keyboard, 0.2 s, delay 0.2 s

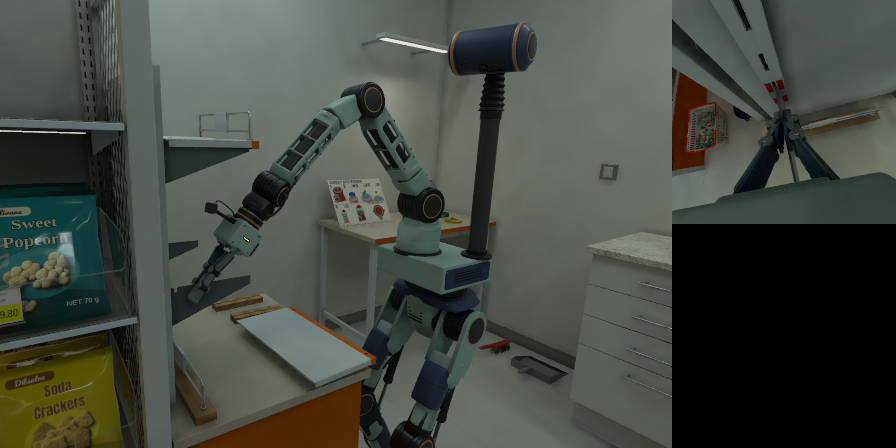R -290 338 858, -53 77 -37, -58 0 82, 2. Base. Camera 585, 1 20 98, 100 -3 0

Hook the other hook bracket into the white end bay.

> z19
